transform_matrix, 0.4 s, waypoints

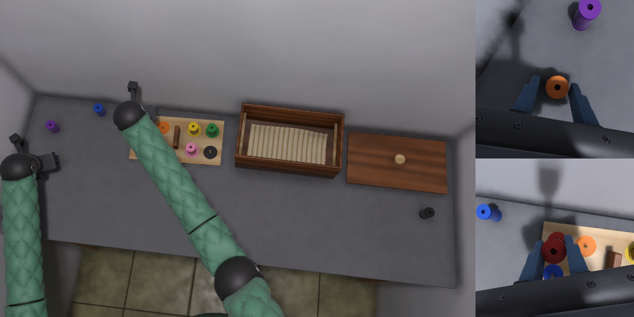R 881 186 93, 40 10 -91, 25 -97 0, 29. L 761 484 35, 41 9 -91, 21 -98 0, 44. Camera 364 -103 1288, 30 -1 -95, -2 -100 1
right matrix: 0.880 0.251 0.404 0.881 0.228 -0.968 0.104 0.186 0.417 0.001 -0.909 0.093; gripper: 0.029
left matrix: 0.891 0.206 0.405 0.761 0.188 -0.979 0.085 0.484 0.414 0.000 -0.910 0.035; gripper: 0.044

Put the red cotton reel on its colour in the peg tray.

right matrix: 0.878 0.253 0.406 0.888 0.229 -0.967 0.108 0.191 0.420 -0.002 -0.907 0.061; gripper: 0.026
left matrix: 0.890 0.206 0.406 0.766 0.187 -0.979 0.086 0.484 0.415 -0.001 -0.910 0.021
